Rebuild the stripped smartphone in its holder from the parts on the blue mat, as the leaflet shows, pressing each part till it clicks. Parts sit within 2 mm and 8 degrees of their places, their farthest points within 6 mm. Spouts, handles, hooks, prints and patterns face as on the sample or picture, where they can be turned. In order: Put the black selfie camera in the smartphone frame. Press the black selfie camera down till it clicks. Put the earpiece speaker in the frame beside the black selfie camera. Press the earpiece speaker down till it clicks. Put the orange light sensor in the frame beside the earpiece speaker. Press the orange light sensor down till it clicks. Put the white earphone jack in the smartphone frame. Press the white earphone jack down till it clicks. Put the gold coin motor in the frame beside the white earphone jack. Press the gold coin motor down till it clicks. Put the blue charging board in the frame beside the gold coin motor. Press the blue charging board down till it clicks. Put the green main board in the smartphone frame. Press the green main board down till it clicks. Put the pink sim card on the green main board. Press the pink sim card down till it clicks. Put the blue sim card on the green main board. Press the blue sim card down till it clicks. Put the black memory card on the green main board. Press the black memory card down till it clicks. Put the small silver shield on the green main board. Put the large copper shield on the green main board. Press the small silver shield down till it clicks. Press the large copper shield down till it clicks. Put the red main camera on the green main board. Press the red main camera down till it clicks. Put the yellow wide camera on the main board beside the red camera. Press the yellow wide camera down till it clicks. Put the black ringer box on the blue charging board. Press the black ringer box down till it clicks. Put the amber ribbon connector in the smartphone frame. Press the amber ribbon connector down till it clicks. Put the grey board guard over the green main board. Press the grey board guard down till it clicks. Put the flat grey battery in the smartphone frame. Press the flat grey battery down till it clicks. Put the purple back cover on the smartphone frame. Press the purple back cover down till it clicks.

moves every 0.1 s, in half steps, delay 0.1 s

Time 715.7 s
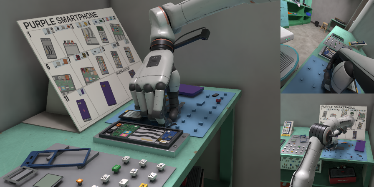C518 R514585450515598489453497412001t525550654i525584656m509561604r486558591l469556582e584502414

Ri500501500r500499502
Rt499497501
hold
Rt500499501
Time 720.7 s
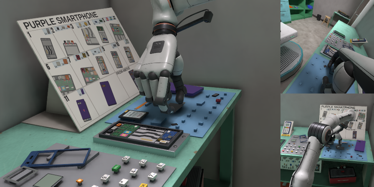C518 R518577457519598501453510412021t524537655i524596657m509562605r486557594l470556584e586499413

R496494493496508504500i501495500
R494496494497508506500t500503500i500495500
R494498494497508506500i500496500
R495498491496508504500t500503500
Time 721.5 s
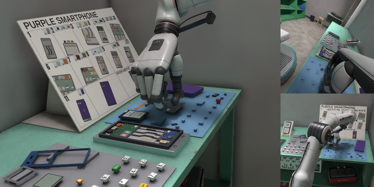C518 R515576454514599494444503417007t524545655i525586657m509561605r486557594l470556584e588498412

R496502493496508504500t500500499i500498499m499500500r499500500l500499500
R494502494496508504500t501504499i501496499m500500498r500500498l500500499
R496504493497506506500t500500501i500503501m500500502r500500502l501500502
R499506496r500500501
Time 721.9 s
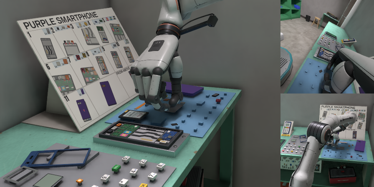C518 R514577453510599491439499421004t525547653i526583656m509561604r486557593l469555584e589497411

R500504497499502501500i499503501
hold
R501500499
hold
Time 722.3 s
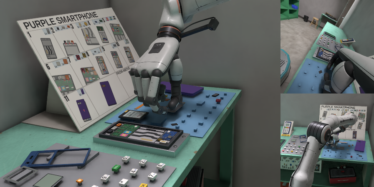C518 R513578452509599489438497422005t525548654i525586656m509561605r486557594l470556585e590496411

hold
hold
R503486497503506500500
R510470496503512500500
R520460495506518500500
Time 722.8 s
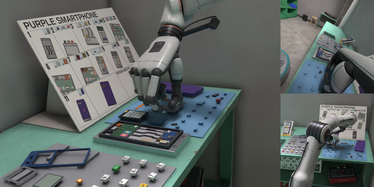C518 R514575452508599490434498425005t525548654i525586656m509561605r486557594l470556585e592494409

R530460496507524499500
R538464499507528499500
R542474504508528500500
R544482508508528500500
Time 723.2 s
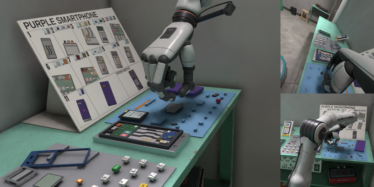C518 R521568452507600494420502440005t525548654i525586656m509561605r486557594l470556585e602486400

R544490508508528500500
R544496508508528500500
R544502505510528502500
R540510504510526502500
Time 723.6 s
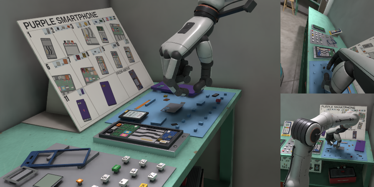C518 R531568454506600499409505459005t525548654i525586656m509561605r486557594l470556585e612481390

R532518502508524500500
R521520502506516500500
R511516500
hold
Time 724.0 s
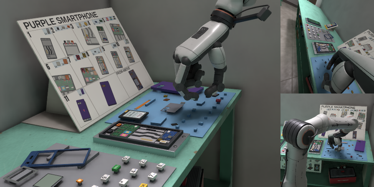C518 R535572455505600502405506471005t525548654i525586656m509561605r486557594l470556585e616479385

hold
hold
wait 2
Rt499494500i499506500
R501500499t499488502i499511500
